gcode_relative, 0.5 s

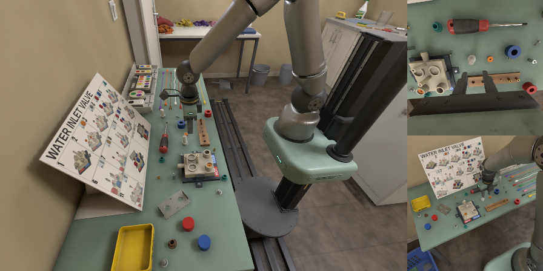R 481 -19 905, 0 0 -100, -1 -100 0, 34. Base. Camera 515 555 1379, -11 -73 -67, -99 13 3

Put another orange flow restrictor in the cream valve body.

G91 G1 X13.1 Y-43.4 Z-45.5
